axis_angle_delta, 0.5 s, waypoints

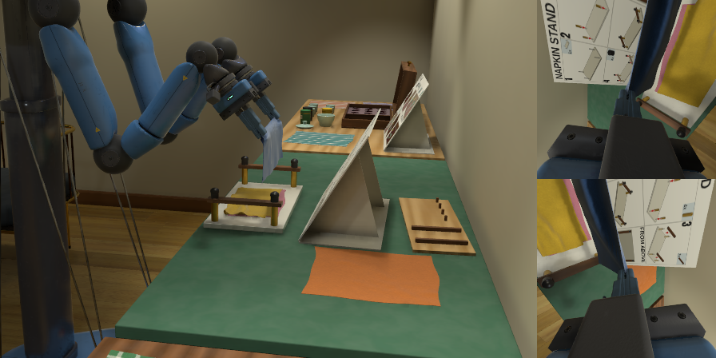R 547 -129 1045, 63 2 -78, 78 2 63, 2. L 540 107 1045, 64 1 -77, -77 -3 -64, 2. Base. Camera 840 -1640 1338, -17 95 -26, 98 18 2

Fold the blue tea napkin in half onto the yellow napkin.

right position: 0.0 -0.1 -0.1; rotation: 0.82 -0.48 -0.31 0.1; gripper: 0.0
left position: 0.0 -0.1 0.0; rotation: 0.59 0.76 0.27 0.5; gripper: 0.1
base: 0.1 4.4 -0.1
